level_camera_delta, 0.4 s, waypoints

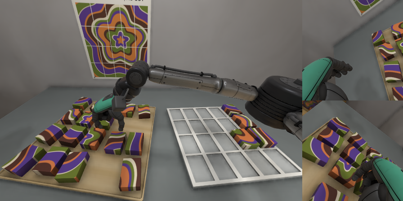R -132 298 269, 1 100 0, -99 1 12, 38, tips 15 10 124, 15 83 125, 6 43 74, -10 40 66, -22 39 59. L -440 162 190, 0 100 0, 18 0 -98, 96, tips 15 12 123, 21 -106 124, 4 -106 125, -13 -107 122, -28 -104 102. Base. Head -10 23. Camera 387, 2 56 83, 100 -3 0

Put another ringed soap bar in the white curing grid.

R427522500501504501501t500499500i500500500m500500500r500500500l500500500 L500500500500500500500 B500500500
